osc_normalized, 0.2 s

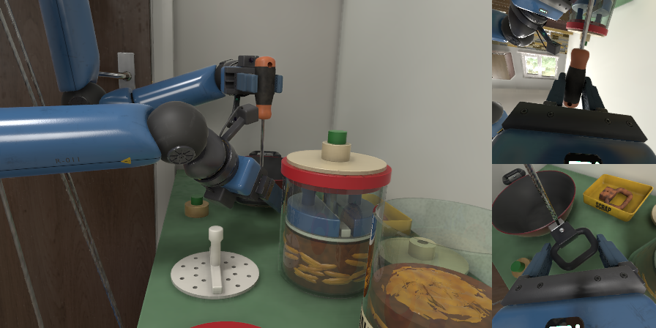R 417 -92 59, 64 52 -57, 63 -78 0, 83. L 433 -58 246, 4 -100 -4, 100 4 2, 33. Base. Camera 239 -651 252, 26 94 -23, 96 -26 3

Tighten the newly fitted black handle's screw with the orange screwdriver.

[0.000, 0.000, 0.000, 0.000, 0.000, 0.000, -0.57, 0.003, 0.002, 0.005, 0.006, 0.002, 0.236, 0.99, 0.000, 0.000, 0.000]
